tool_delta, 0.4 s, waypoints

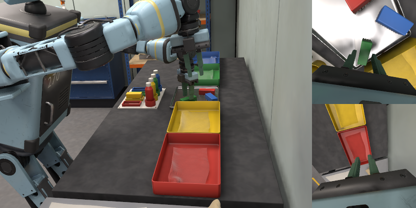R 97 299 922, 13 99 -3, 98 -13 -17, 24. L 107 562 1385, -1 100 1, 46 1 -89, 44. Base. Camera 618, -3 39 92, 100 8 0

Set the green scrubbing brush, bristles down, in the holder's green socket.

R500500500500500500500 L500500519501501499500 B500500500
